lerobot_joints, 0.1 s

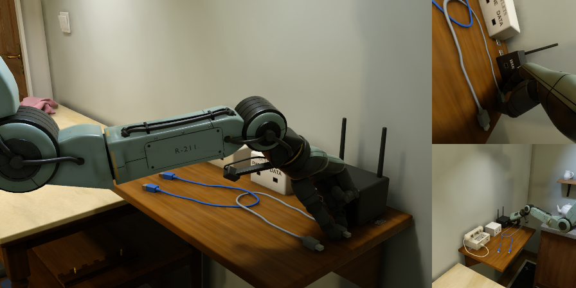R joints 32 17 80 9 -51 -56, 643 -338 19, 10 -50 -86, 98 19 0, 10, tips 19 36 149, 20 80 150, 8 52 89, -13 49 80. Torso joints 786. Camera -55 -674 424, 71 63 -32, 66 -75 -1
{"j1.pos": 32.1, "j2.pos": 17.1, "j3.pos": 79.9, "j4.pos": 8.8, "j5.pos": -51.0, "j6.pos": -56.3, "grip.pos": 9, "thumb_x.pos": 19.3, "thumb_y.pos": 36.4, "thumb_z.pos": 149.1, "index_x.pos": 20.1, "index_y.pos": 79.6, "index_z.pos": 150.5, "middle_x.pos": 8.0, "middle_y.pos": 52.3, "middle_z.pos": 89.4, "ring_x.pos": -13.2, "ring_y.pos": 48.6, "ring_z.pos": 79.8, "t1.pos": 785.6}

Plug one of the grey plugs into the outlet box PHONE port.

{"j1.pos": 32.1, "j2.pos": 17.1, "j3.pos": 79.5, "j4.pos": 8.8, "j5.pos": -51.0, "j6.pos": -56.3, "grip.pos": 3, "thumb_x.pos": 20.3, "thumb_y.pos": 41.4, "thumb_z.pos": 148.0, "index_x.pos": 21.1, "index_y.pos": 72.6, "index_z.pos": 149.5, "middle_x.pos": 7.9, "middle_y.pos": 52.4, "middle_z.pos": 90.0, "ring_x.pos": -13.2, "ring_y.pos": 48.5, "ring_z.pos": 78.8, "t1.pos": 785.4}
